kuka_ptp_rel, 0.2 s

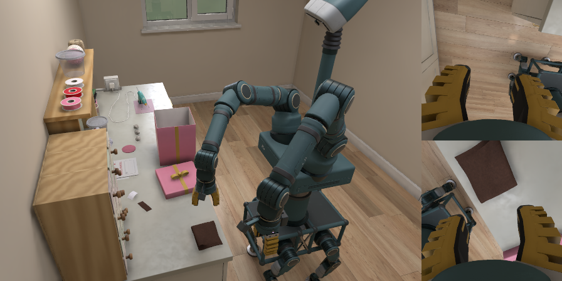R joints -28 72 17 61 -36 65 -19, 571 206 171, 0 -1 -100, 96 -28 0, 54. L joints 16 23 -22 95 -9 52 -31, 469 501 257, 0 0 -100, 0 -100 0, 47. Torso joints 104. Camera 815 1058 1038, -24 -80 -55, -96 28 2

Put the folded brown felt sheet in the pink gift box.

R: PTP_REL {A1 -0.36, A2 1.42, A3 0.14, A4 -2.18, A5 -0.06, A6 0.67, A7 -1.18}
R: GRIP(52.2)
L: PTP_REL {A1 0.08, A2 0.19, A3 0.02, A4 -0.22, A5 0.10, A6 0.07, A7 -0.09}
L: GRIP(50.1)
